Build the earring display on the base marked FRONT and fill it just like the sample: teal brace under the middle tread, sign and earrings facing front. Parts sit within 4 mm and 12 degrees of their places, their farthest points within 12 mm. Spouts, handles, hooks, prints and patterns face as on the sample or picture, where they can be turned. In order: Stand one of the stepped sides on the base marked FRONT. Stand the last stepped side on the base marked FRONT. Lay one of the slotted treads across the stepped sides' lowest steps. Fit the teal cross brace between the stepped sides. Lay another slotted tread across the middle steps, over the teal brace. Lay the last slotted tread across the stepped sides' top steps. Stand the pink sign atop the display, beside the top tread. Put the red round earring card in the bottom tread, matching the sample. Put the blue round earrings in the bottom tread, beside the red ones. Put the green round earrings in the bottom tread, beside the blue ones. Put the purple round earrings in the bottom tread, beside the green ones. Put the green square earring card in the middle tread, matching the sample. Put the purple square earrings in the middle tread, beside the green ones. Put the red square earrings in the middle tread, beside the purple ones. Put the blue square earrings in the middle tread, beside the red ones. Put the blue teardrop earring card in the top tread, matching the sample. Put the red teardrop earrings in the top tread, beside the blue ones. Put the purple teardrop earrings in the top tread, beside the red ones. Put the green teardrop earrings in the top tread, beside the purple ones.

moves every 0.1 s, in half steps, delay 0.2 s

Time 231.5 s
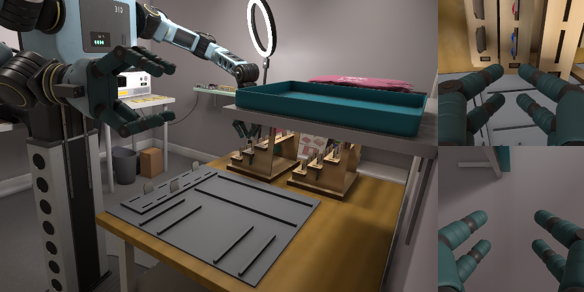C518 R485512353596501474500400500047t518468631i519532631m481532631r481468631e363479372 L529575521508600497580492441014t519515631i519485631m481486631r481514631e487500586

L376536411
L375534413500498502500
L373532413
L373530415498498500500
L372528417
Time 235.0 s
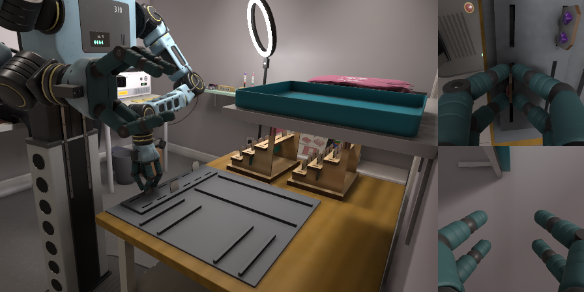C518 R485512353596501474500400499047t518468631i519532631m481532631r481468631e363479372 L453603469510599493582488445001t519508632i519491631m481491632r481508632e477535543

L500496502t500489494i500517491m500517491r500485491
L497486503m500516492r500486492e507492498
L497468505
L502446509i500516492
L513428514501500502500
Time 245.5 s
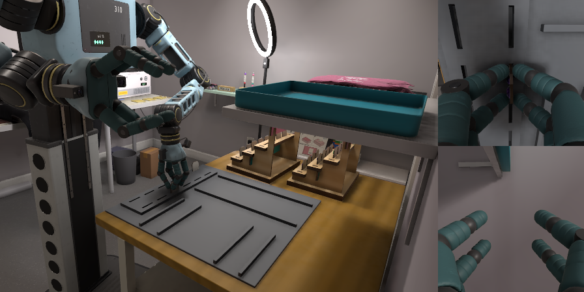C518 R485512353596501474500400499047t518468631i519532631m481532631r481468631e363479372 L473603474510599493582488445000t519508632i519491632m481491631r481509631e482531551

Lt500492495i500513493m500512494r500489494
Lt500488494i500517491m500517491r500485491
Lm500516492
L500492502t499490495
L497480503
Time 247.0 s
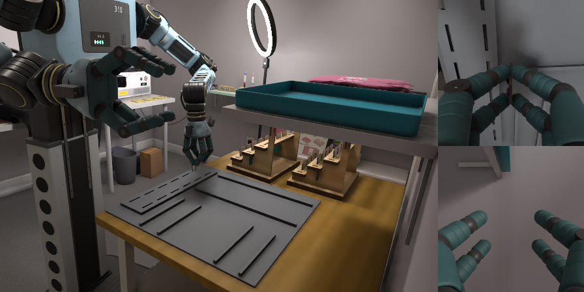C518 R485512353597501474500400499047t518468631i519532631m481532631r481468631e363479372 L497585489508599493582490444000t519506630i519493631m481493631r481507631e489515570

L614448590498502493500
L611452593496502493500
L612456598496502493500
L612462598496504491500e485452546
L615468594494504490500e490460531
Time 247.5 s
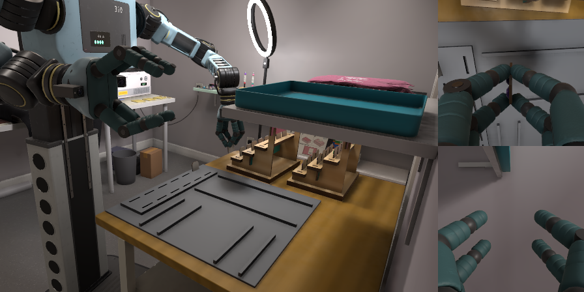C518 R485512353597501474500400500047t518468631i519532631m481532631r481468631e363479372 L523574509511599490581485443000t519506630i519493631m481493631r481507631e487503584

L620472590495504488500
L616482580495502488500
L604494569495502488500
L582506551496502491500
L552516531498502491500
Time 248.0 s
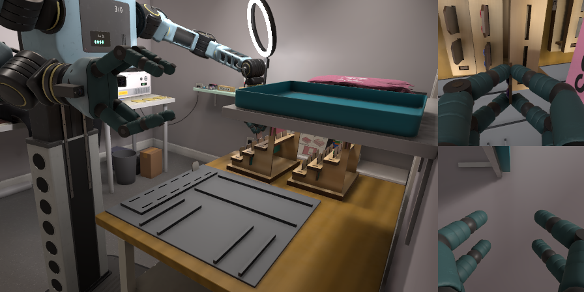C518 R485512353597501474500400500047t518468631i519532631m481532631r481468631e363479372 L549568528518597485578477442000t519506630i519493631m481493631r481507631e486497588

L527518515t500491496m500516492
hold
hold
hold
hold
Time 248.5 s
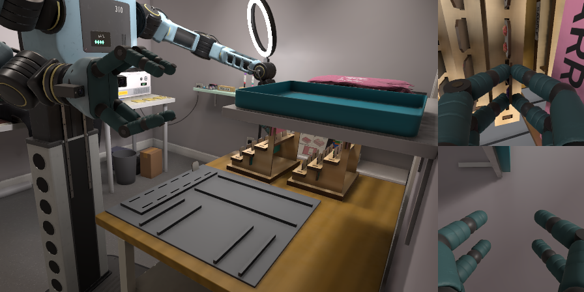C518 R485512353596501474500400500047t518468631i519532631m481532631r481468631e363479372 L559571534522596484576473441000t519506630i519493631m481493631r481507631e487498587

hold
hold
L496500499
L496498499498500500500
L496498499
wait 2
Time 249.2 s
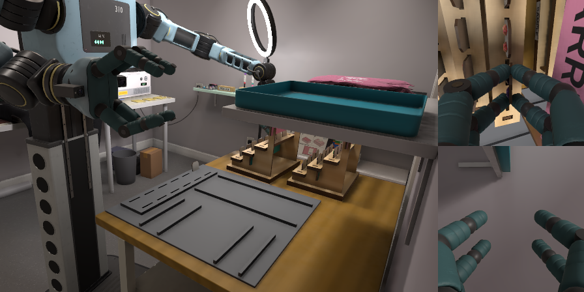C518 R485512353596501474500400500047t518468631i519532631m481532631r481468631e363479372 L559571534522596483576472441000t519507630i519493631m481493631r481507631e487498587

hold
L498500501
L497504503
L495506503502500500500
L495506505
L495506503
L497508503
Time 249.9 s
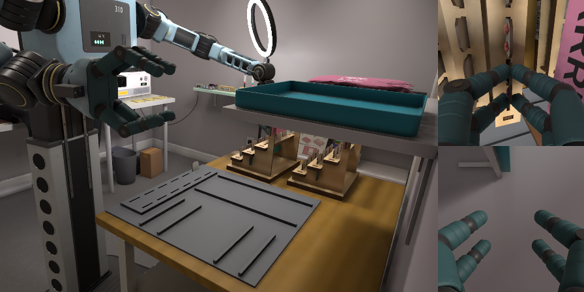C518 R485512353596501474500400500047t518468631i519532631m481532631r481468631e363479372 L558571534522596484576473441000t519507630i519493631m481493631r481507631e486499587

L500512500
L500512498503500505500
L501510496504500507500
L500504498505500505500
Li499516492m499516491r499486493
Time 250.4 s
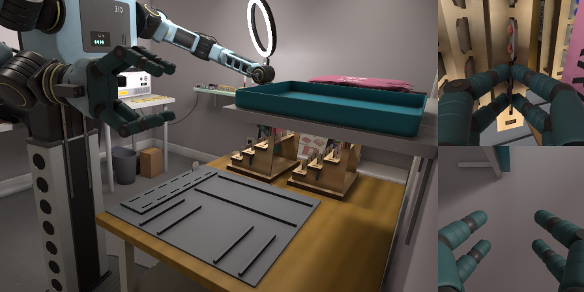C518 R485512353596501474500400500047t518468631i519532631m481532631r481468631e363479372 L558574534520597485577475441000t519507630i519493631m481493631r481507631e487500585

hold
hold
hold
hold
hold
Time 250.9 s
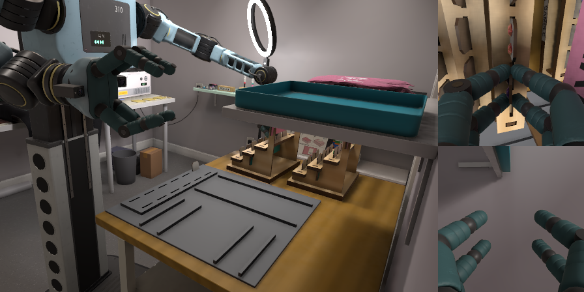C518 R485512353596501474500400500047t518468631i519532631m481532631r481468631e363479372 L558574534519597486577477440000t519507631i519493631m481493630r481507631e488500584

hold
L498498501t500495498i500510495m500510495r500491496
L497496503t500499499i500502499m500502499r500499499
Lt500502500i500498500m500498500r500502500
L498496501t500503500i500496500m500496500r500504500
L495486503t500506500i500494500m500494500r500505500
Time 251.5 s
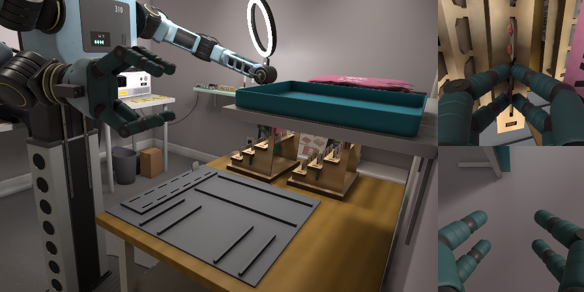C518 R485512353596501474500400500047t518468631i519532631m481532631r481468631e363479372 L558574534519597486577477440000t519508631i519492631m481492631r481508631e488500585

L493474504t500506500i500494500m500494500r500505500
L478466505t500504500i500496500m500497500
L461468501501498502500
L429488495503498503500
L400512488505496505500
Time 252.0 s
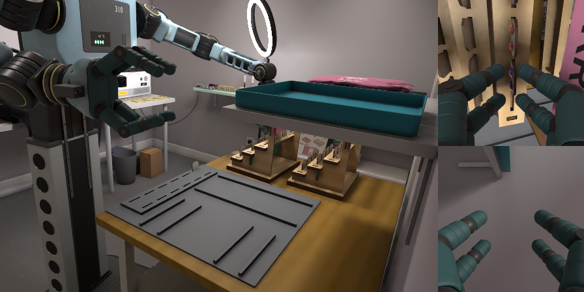C518 R485512353596501474500400500047t518468631i519532631m481532631r481468631e363479372 L556570535519597487577477440013t519514631i519486631m481486631r481514631e486497588

L375536479505496505500
L364548475504496507500
L359556469504496507500
L360560467504496507500
L360562465502496507500
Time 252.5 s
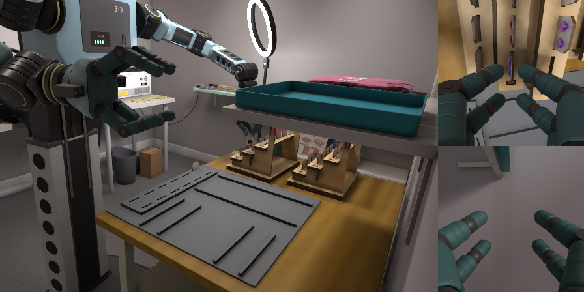C518 R485512353597500474500400500047t518468631i519532631m481532631r481468631e363479372 L533575531516598491579481442013t519515631i519485631m481486631r481514631e480496594

L362562466502498507500
L360556467500498506500
L363550470500498506500
L379544474e497532489
L404544478499498504500
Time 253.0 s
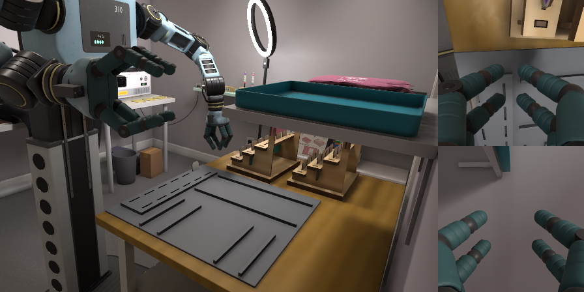C518 R485512353596501474500400500047t518468631i519532631m481532631r481468631e363479372 L502588523512599493581486444013t519515631i519485631m481486631r481514631e477502594

L442548486
L471552491
L493548496
L500538498
L502522500
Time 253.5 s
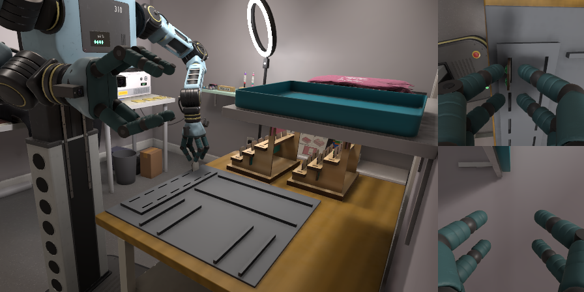C518 R485512353596501474500400500047t518468631i519532631m481532631r481468631e363479372 L486599519510599493582488445013t519515631i519485631m481486631r481514631e477510590

L500510502
hold
hold
hold
Lt500496500i500505500m500504500r500496500
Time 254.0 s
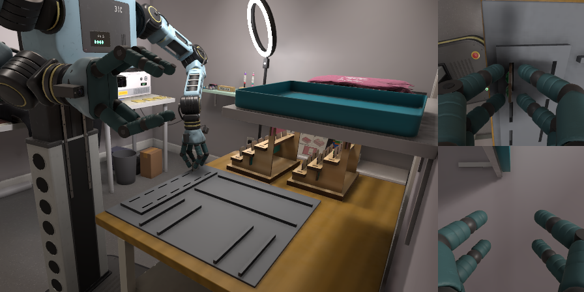C518 R485512353596501474500400500047t518468631i519532631m481532631r481468631e363479372 L486603519510599493582488445013t519515631i519485631m481486631r481514631e477511589

hold
Lt500496500i500505500m500504500r500496500
Lt500496500i500505500m500504500r500496500
Lt500496500i500505500m500504500r500496500
Lt500496500i500505500m500504500r500496500
Lt499500500i500501500m500500501r500499500
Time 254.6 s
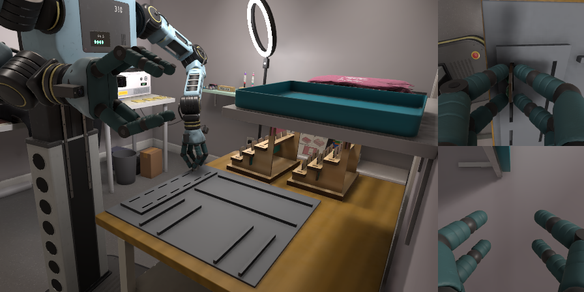C518 R485512353596501474500400500047t518468631i519532631m481532631r481468631e363479372 L486603519510599493582488445002t519509631i519491631m481491631r481509631e477511589

Lt500496498i500507496m500506497r500494497
Lt500492496i500513493m500512494r500488494
Lt500490495i500517491m500516492r500484492
L498494501i500515492
L497482503m500514493r500486493
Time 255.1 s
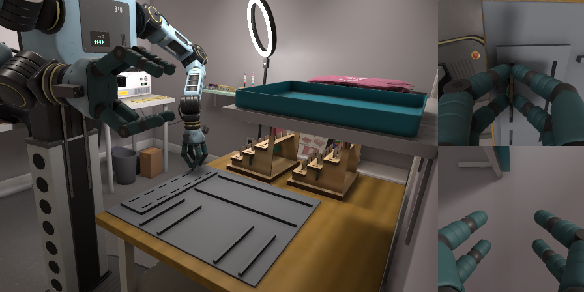C518 R485512353596501474500400500047t518468631i519532631m481532631r481468631e363479372 L486603519510599493582488445000t519507630i519493631m481493630r481507630e477511589

L501466504
L510448509500498500500
L533438514498498500500
L565432520499498498500
L591430525497498497500
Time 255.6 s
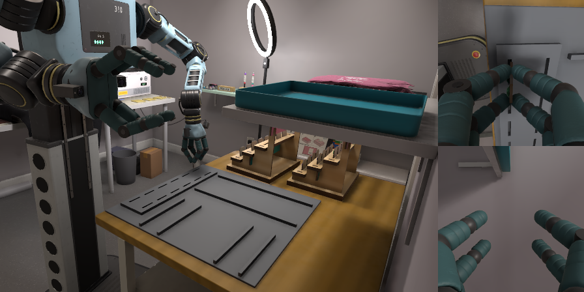C518 R485512353596500474500400500047t518468631i519532631m481532631r481468631e363479372 L488595520510599493583487445000t519507630i519493631m481493630r481507630e477506592

L609428525497498495500
L615426526497500495500
L616424529496502493500
L619426526494504492500
L623434520492506492500
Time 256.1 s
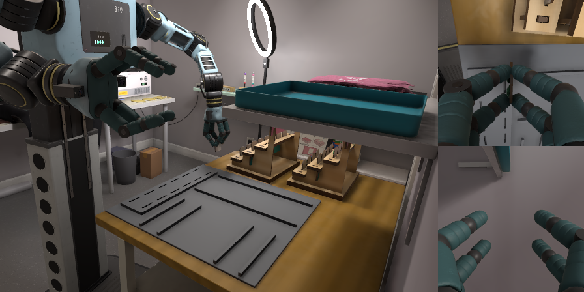C518 R485512353596501474500400500047t518468631i519532631m481532631r481468631e363479372 L512579525513599491582484446000t519507630i519493631m481493630r481507630e478496596

L628446509492508492500
L631460495494508490500
L623476485497506489500
L604492480496504491500
L574506483498504491500e530518460
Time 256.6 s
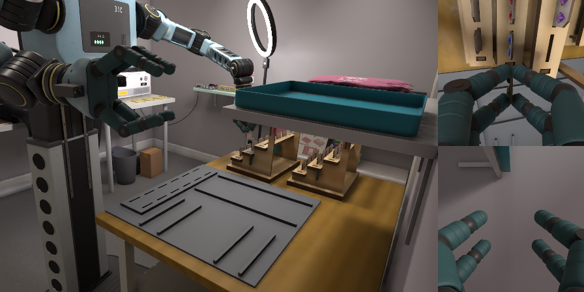C518 R485512353596501474501400500047t518468631i519532631m481532631r481468631e363479372 L540568526518597485578476443000t519507630i519493631m481493630r481507630e483496592

L544518490e522512470
L520520495
hold
hold
hold
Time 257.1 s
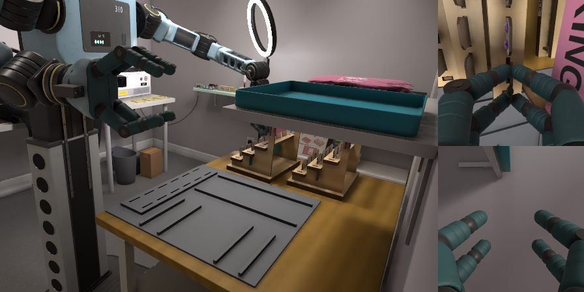C518 R485512353596501474500400500047t518468631i519532631m481532631r481468631e363478372 L551570524521596483576473441000t519507630i519493631m481493630r481507630e487499586

L498500501
hold
L498502501
L497504503
L495506505499500498500
L495506505
L495506503
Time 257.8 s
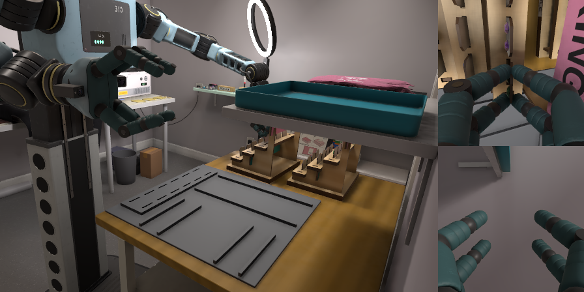C518 R485512353596501474500400500047t518468631i519532631m481532631r481468631e363478372 L551571524522596484576473441000t519507630i519493631m481493630r481507630e487499586

L498508501500498500500
L500512500501498502500
L500512498503500505500
L501510496505500505500
L500504498505500505500
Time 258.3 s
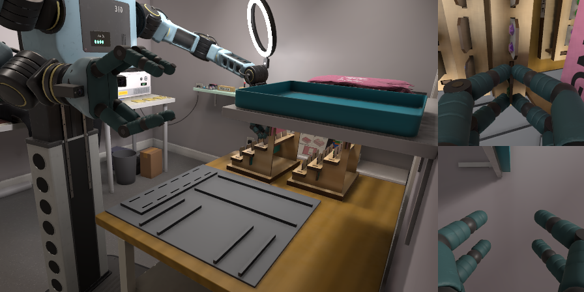C518 R485512353596501474500400500047t518468631i519532631m481532631r481468631e363479372 L551574524521596484577473442000t519507630i519493631m481493630r481507630e487500586

hold
hold
hold
Lt500495498i500509496m500509496r500491496
L498498501t500499499i500502499m500502499r500498499
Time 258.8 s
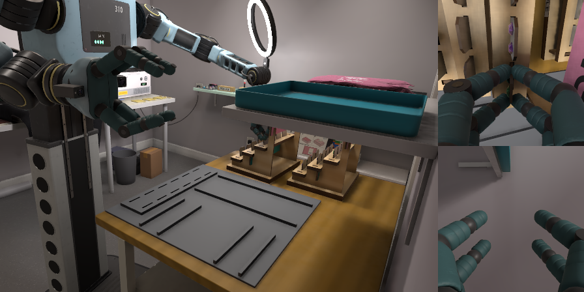C518 R485512353596501474500400500047t518468631i519532631m481532631r481468631e363478372 L551574524519597486577477441000t519508630i519493631m481493631r481507631e488501584

Lt500502500i500498500m500498500r500502500
L498496501t500504500i500496500m500496500r500504500
L495486503t500504500i500496500m500496500r500504500
L494472507
L489456520498496501500i500497500m500497500r500503500
L485442537493492504500t500501500
L477434568487484509500i500498500
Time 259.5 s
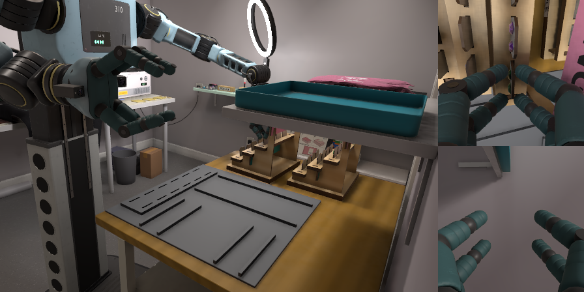C518 R485512353596501474500400500047t518468631i519532631m481532631r481468631e363478372 L550571525519597486578476441008t519512630i519489631m481488631r481512631e487499586

L472430598483478512500
L467428617480472516500t500501500
L465424623480470516500
L463422623480470516500
L461420622480470514500
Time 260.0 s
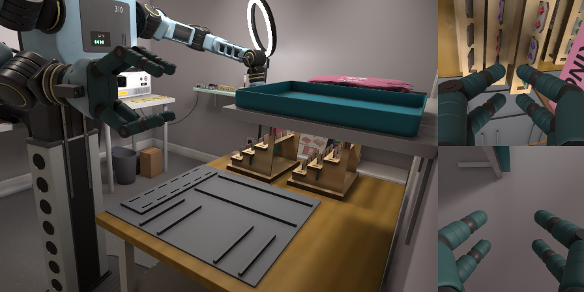C518 R485512353597500474500400500047t518468631i519532631m481532631r481468631e363478372 L545557542515596478587477456011t519513630i519486631m481487631r481513631e475486601

L457422623478470513500
L457424623479470511500
L455426625477468511500e416446522
L453428622475468508500e418460517
L453436614476470506500
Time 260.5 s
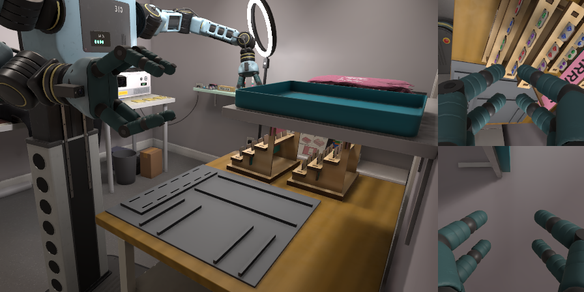C518 R485512353597500474500400500047t518468631i519532631m481532631r481468631e363479372 L536540569512593466596480481011t519514630i519486631m481487631r481514631e456469609

L457444599478474505500
L467458574484482504500
L477472550489488503500
L487486526
hold
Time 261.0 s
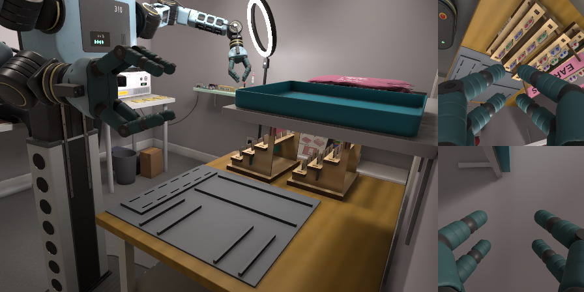C518 R485512353597500474500400500047t518468631i519532631m481532631r481468631e363479372 L527527591517587454599483503011t519514630i519486631m481487631r481514631e443465611

hold
hold
hold
hold
Lt500513500i500487500m500487500r500513500
Lt500524500i500476500m500475500r500525500
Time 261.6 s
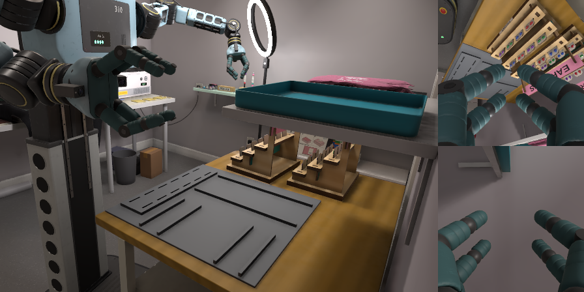C518 R485512353596501474500400500047t518468631i519532631m481532631r481468631e363479372 L527526593517587453599484505011t519514630i519486631m481487631r481514631e443464611

Lt500521500i500478500r500522500
hold
Lm500494500
hold
hold
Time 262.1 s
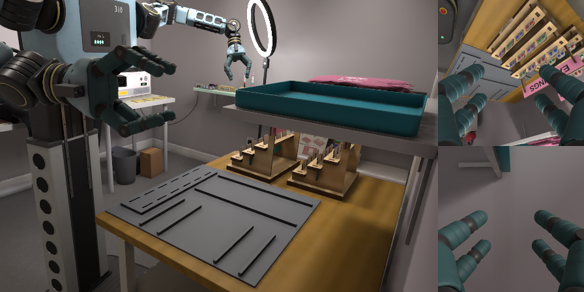C518 R485512353596501474500400500047t518468631i519532631m481532631r481468631e363479372 L527526593517587453599484505058t519537631i519463631m481463631r481537631e443464611

hold
hold
hold
hold
hold
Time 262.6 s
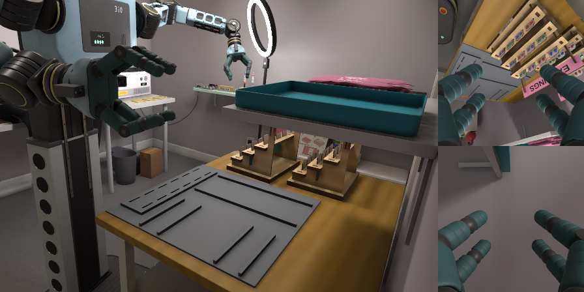C518 R485512353596501474500400500047t518468631i519532631m481532631r481468631e363479372 L527526593517587453599484505059t519537631i519463631m481462631r481537631e443464611

hold
hold
hold
hold
hold
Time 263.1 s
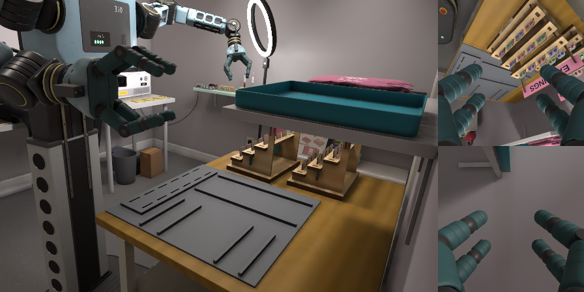C518 R485512353596501474500400500047t518468631i519532631m481532631r481468631e363479372 L527526593517587453599484505059t519537631i519463631m481462631r481537631e443464611

done
